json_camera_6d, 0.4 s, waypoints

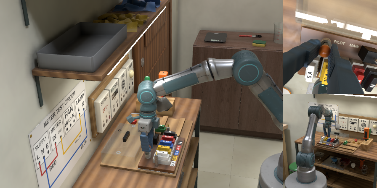R 30 215 1569, 3 89 46, 33 -44 83, 20. Base. Camera 984, -4 -89 -45
{"arm": {"position": [0.030, 0.215, 1.569], "rotation": [-0.944, -0.124, 0.307, 0.329, -0.441, 0.835], "gripper": 0.020}, "base": [0.000, 0.000, 0.000]}

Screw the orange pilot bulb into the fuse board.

{"arm": {"position": [0.031, 0.218, 1.571], "rotation": [-0.944, -0.124, 0.307, 0.329, -0.441, 0.835], "gripper": 0.016}, "base": [0.000, 0.000, 0.000]}
